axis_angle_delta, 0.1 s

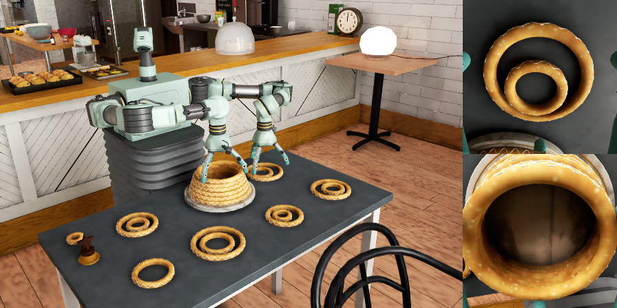R 420 42 99, 0 0 -100, -68 -73 0, 142, tips 0 -93 139, 80 46 139, -80 46 139. L 389 289 43, 0 -1 -100, 62 78 0, 142, tips 0 90 142, 78 -45 142, -78 -45 142. Base. Camera 1534 -763 759, -73 56 -40, 62 78 -3

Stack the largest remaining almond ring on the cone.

right position: 0.0 0.0 0.3; thumb: 0.0 -0.3 -0.3; index: 0.2 0.2 -0.2; middle: -0.3 0.2 -0.2
left position: -0.1 0.0 0.0; rotation: 0.02 0.12 0.99 0.4; thumb: 0.0 -0.1 0.0; index: 0.0 0.0 0.0; middle: 0.0 0.0 0.0
base: 0.0 0.0 0.0
